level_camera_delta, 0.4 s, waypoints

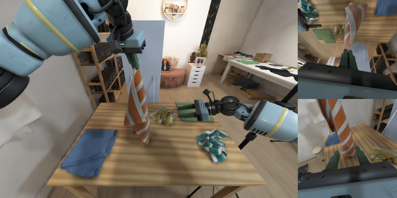R 167 353 393, -89 38 24, 26 0 97, 50. L -54 117 409, 18 90 41, -94 3 34, 3. Base. Head -3 34. Camera 920, 0 57 82, 100 0 0

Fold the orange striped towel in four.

R500500500500500500500 L500500500500500500497 B500500500
